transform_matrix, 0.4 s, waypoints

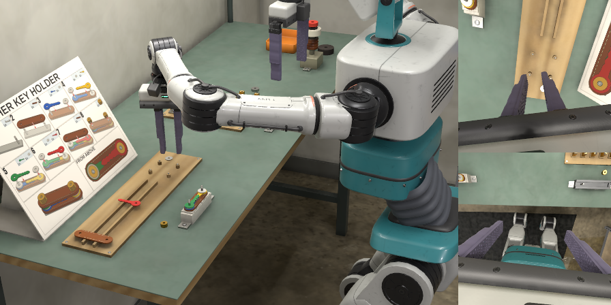R 304 27 266, 0 0 -100, 0 -100 0, 128. L 540 212 67, -1 0 -100, 91 42 -1, 29. Base. Camera -460 1591 963, 45 -75 -47, -86 -50 -3
right matrix: 1.000 -0.001 0.001 0.304 -0.001 -1.000 -0.001 0.027 0.001 0.001 -1.000 0.266; gripper: 0.128
left matrix: -0.418 0.908 -0.012 0.540 0.909 0.418 0.001 0.212 0.006 -0.010 -1.000 0.067; gripper: 0.029
base: 0.000 0.000 0.000

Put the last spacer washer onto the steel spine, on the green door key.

right matrix: 1.000 0.000 0.000 0.304 0.000 -1.000 0.000 0.027 0.000 0.000 -1.000 0.266
left matrix: -0.475 0.880 0.001 0.576 0.880 0.475 0.001 0.175 0.001 0.002 -1.000 0.041
